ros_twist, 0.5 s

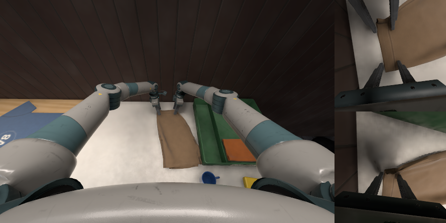R 699 -67 24, -11 17 -98, -99 -4 11, 52. L 692 68 25, -12 -15 -98, -99 -2 12, 52. Base. Head 0 54. Camera 131 0 814, 58 0 -82, 0 -100 0

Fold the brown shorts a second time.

right_twist: {linear: {x: -0.001, y: 0.002, z: -0.015}, angular: {x: 0.00, y: 0.00, z: 0.00}}
right_gripper: {position: 0.052}
left_twist: {linear: {x: -0.001, y: -0.003, z: -0.016}, angular: {x: 0.00, y: 0.00, z: 0.00}}
left_gripper: {position: 0.052}
cmd_vel: {linear: {x: 0.000, y: 0.000}, angular: {z: 0.000}}
head: {pan: 0.00, tilt: 0.00}
